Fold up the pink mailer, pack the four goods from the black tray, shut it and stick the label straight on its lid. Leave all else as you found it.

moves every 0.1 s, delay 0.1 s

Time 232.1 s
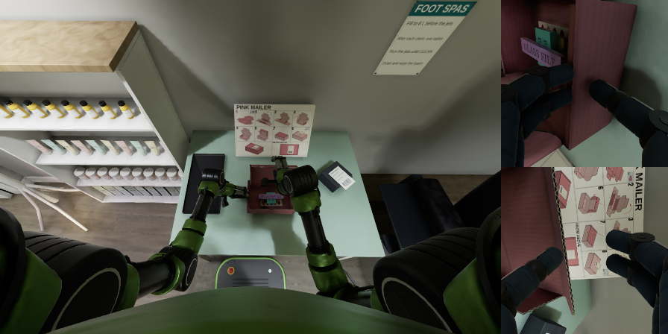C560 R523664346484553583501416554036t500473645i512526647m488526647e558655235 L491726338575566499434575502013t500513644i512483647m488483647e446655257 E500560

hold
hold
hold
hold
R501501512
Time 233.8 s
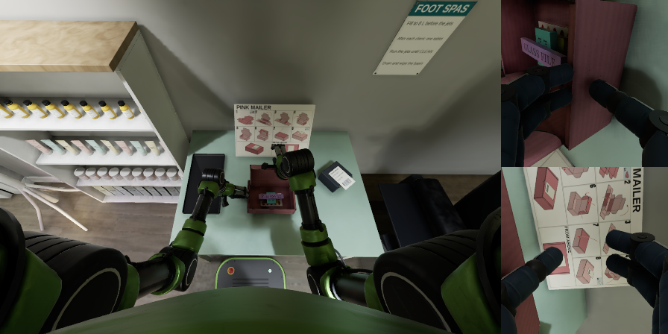C560 R524670362484553583501416554036t500473645i512526647m488526647e554656248 L491726338575566499434575502013t500513644i512482647m488483647e446655256 E500560

hold
Rt500501500
R500502500
hold
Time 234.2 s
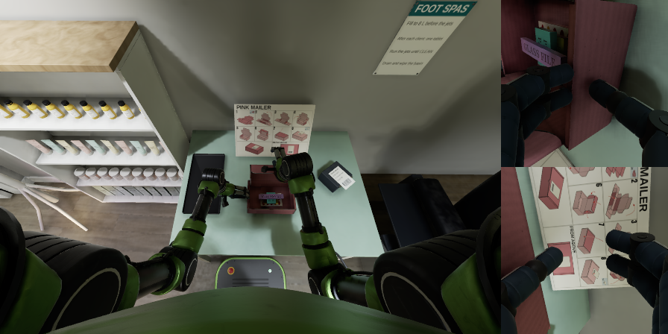C560 R524674361484554583501416554036t500473645i512526647m488526647e554656246 L491726338575566499434575502013t500513644i512482647m488483647e446655257 E500560

hold
R500507495499500500500
R500512490t500499500
R500515485498500500500
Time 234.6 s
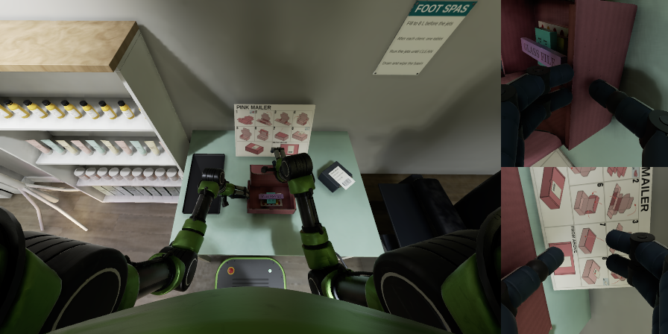C560 R524675360484554582501417555035t500474645i512526647m488526647e554656244 L491726338575566499434575502013t500513644i512482647m488483647e446655256 E500560

R500513483498500500500
R500510480497500500500
R500509478496500500500
R500508477495500500500
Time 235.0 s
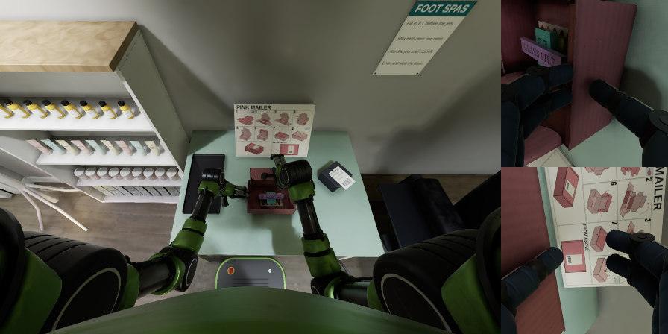C560 R524679354484557581501418558036t500473645i512526647m488526647e556656240 L491726338575566499434575502013t500513644i512482647m488483647e446655256 E500560

R500509477494500500500
R500510477494500500500
R500511477494500500500
R500513478494500500500
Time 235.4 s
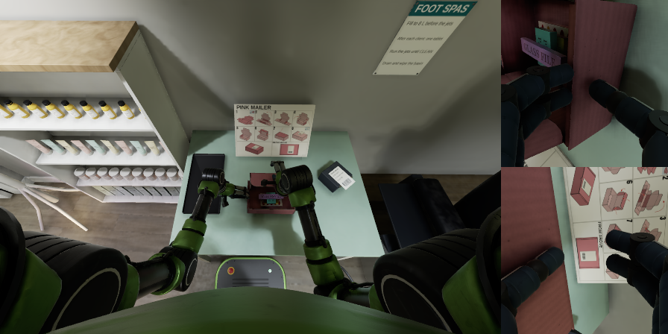C560 R524682347484562577501422563034t500475645i512526647m488526647e557655235 L491726338575566499434575502013t500513644i512482647m488483647e446655256 E500560

R500514479494500500500
R500515480494500500500t500497501
R500515481494500500500t500496501
R500512487t500495501
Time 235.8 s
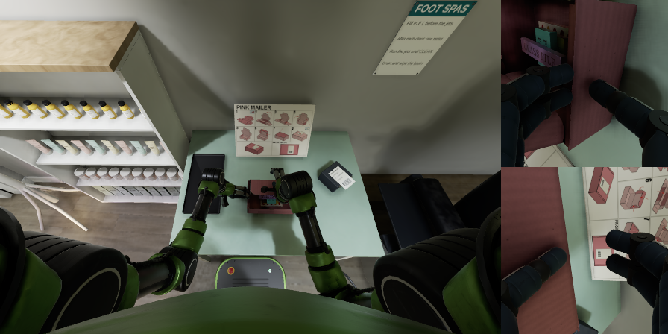C560 R524686340484567573501426568033t500476645i512526647m488526647e558655232 L491726338575566499434575502013t500513644i512483647m488483647e446655257 E500560

Rt500494502
R500505498t500493502
Rt500492502
hold
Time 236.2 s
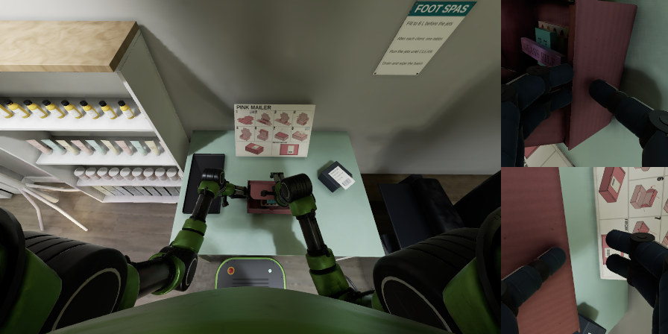C560 R524688338484568571501428569034t500475645i512526647m488526647e559655231 L491726339575566499434575502013t500513644i512483647m488483647e446655257 E500560

hold
Rt500493501
hold
R500501501t500493501
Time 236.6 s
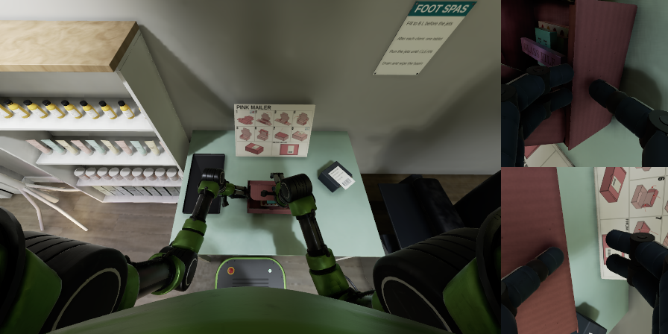C560 R524688338484568571501428569036t500473645i512526647m488526647e559655231 L491726339575566499434575502013t500513644i512483647m488483647e446655257 E500560

R500496497
R500492492
R500495489499500501500t500496501
R500502488t500498501
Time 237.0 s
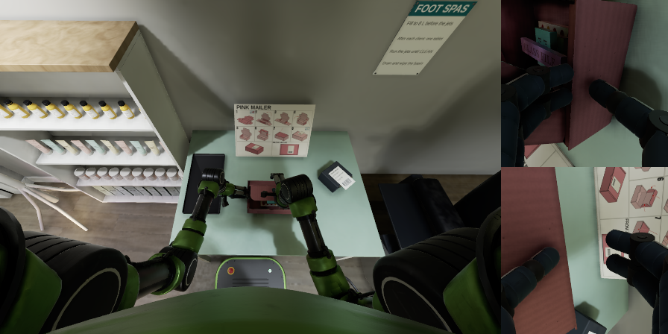C560 R524686336484568571501428569040t500469646i512526647m488526647e560654229 L491726338575566499434575502013t500513644i512482647m488483647e446655256 E500560

R500513488497500500500t500499501
R500521489497500500500t500500501
R500527491496500500500t500501500
R500530493495500500500
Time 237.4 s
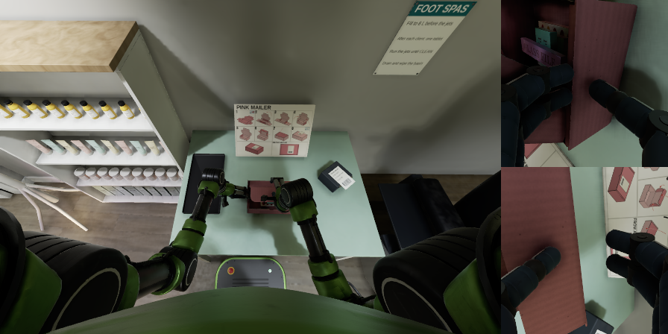C560 R524691332484571569501430572037t500472646i512526647m488526647e561654226 L491726338575566499434575502013t500513644i512483647m488483647e446655257 E500560

R500531496494500500500
R500530499492500500500
R500529501492500500500t500498500
R500527502492500501500
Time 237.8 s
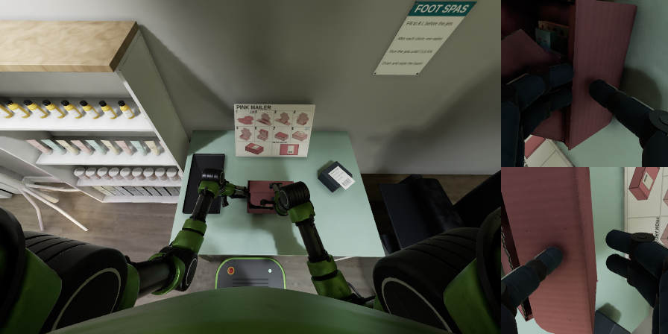C560 R524700331484576563501436577037t500472646i512526647m488526647e560654228 L491726339575566499434575502013t500513644i512483647m488483647e446655257 E500560

R500525503494500501500t500499500
R500522503496500500500t500501500
R500521502
R500520501500500500500t500502500
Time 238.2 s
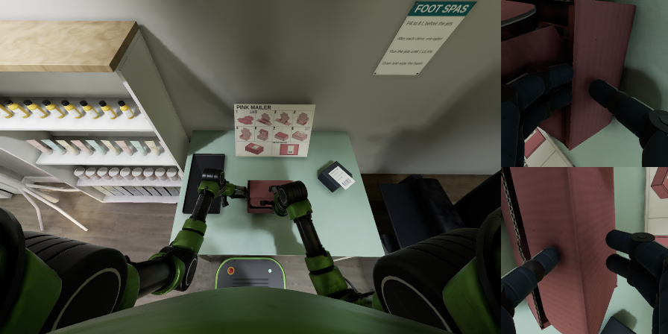C560 R524707330483579559502441581038t500471646i512526647m488526647e559655230 L491726339575566499434575502013t500513644i512482647m488483647e446655257 E500560

R500519499504500500500t500502500
R500519497507500500500t500502500
R500514498507500500500t500502500
Rt500502500
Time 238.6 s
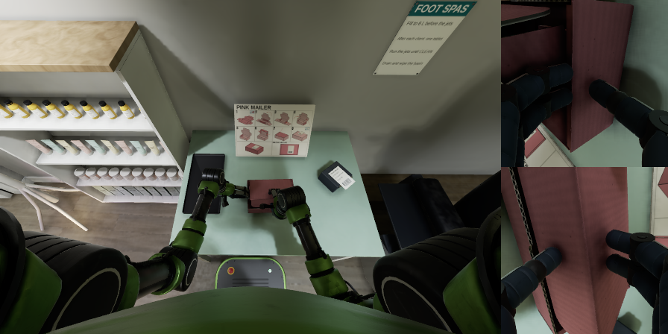C560 R524713329483577562501438578037t500472645i512526647m488526647e560654227 L491726339575566499434575502013t500513644i512482647m488483647e446655257 E500560

hold
hold
R500501502
hold
R500501502502500500500
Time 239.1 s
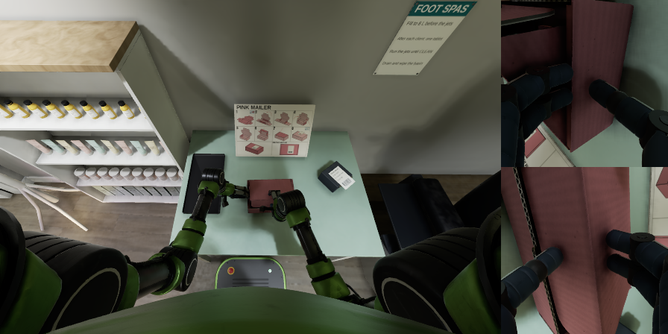C560 R524714329483576563501436577036t500473645i512526647m488526647e561654226 L491726339575566499434575502013t500513644i512482647m488483647e446655257 E500560

R501506500504498500500
R501510497507497500500
R502513493506497500500
R502513490m500499499
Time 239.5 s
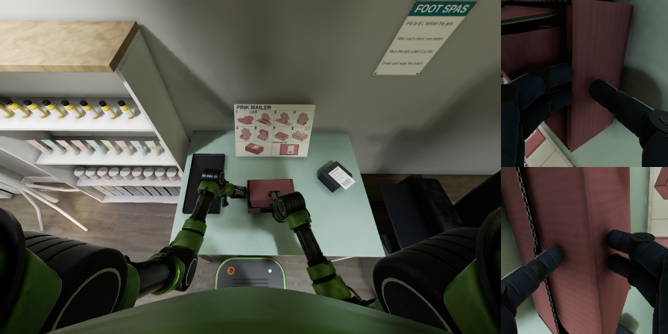C560 R524715328483574565500434575036t500473645i512526647m488527647e561653224 L491726339575566499434575502013t500513644i512482647m488483647e446655257 E500560

R502512488
R501512487500500500500m500497499
R500513487498502497500
R499515489498505494500t500499500i500498500m500494499
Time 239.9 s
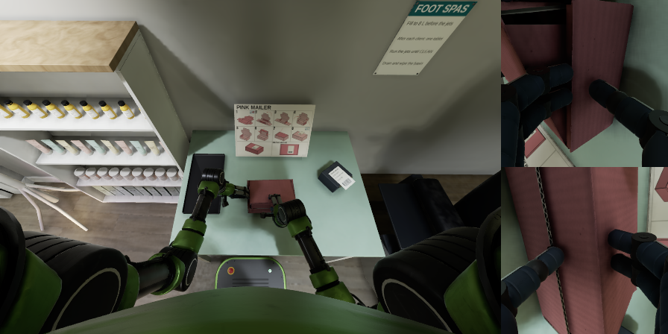C560 R524719324482572567499432573038t500474645i512528647m488530647e564652220 L491726338575566499434575502013t500513644i512482647m488483647e446655256 E500560

R499515492498507491500
R498516495499508491500i500497499m500493499
R499517496499507492500
R499516497500505494500i500497499m500494499
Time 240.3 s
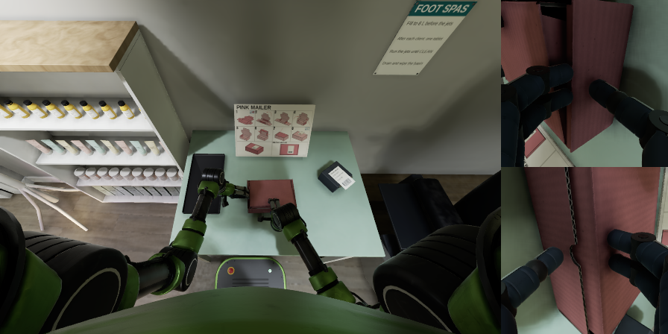C560 R524724322493574567499433574037t500473645i512527647m488527647e566653223 L491726338575566499434575502013t500513644i512482647m488483646e446655257 E500560

R500512498500503497500m500495499
Ri500500501
hold
Ri500501500
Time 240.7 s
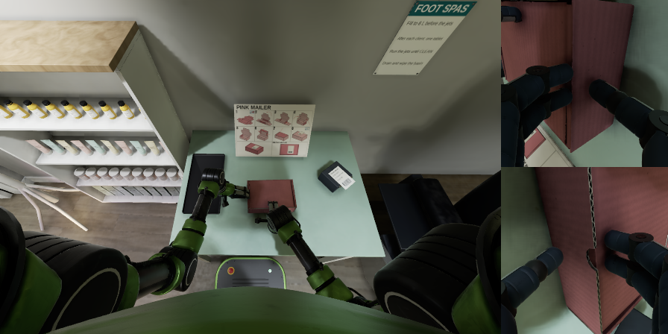C560 R524727321498574567499433574035t500473645i512525647m488524646e566653224 L491726338575566499434575502013t500513644i512482647m488483647e446655257 E500560

Rm500498500
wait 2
R500491501t500493500i500507500m500506500 L500494498t500501500i500506499m500505499
R500482500m500508500 L501483499t500506501i500500499m500499499
R503478499499499500500m500508500 L502475503499501503500t500512502i500494500m500493500
R507481496499497500500 L504471509500502504500t500513501i500489500m500489500
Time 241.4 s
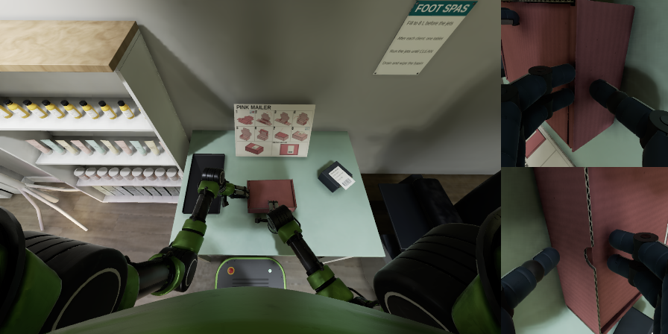C560 R524724321498574567499433574046t500467645i512531646m488530646e566653223 L491724338574567499433574501014t500516644i512484646m488484646e446655255 E500560

R518487494498494501500 L508468517500502507500
R528492493498491502500 L512466523500502509500t500505500
R542496497498489503500 L513465525500502509500
R553499500498488503500 L512467524501502509500
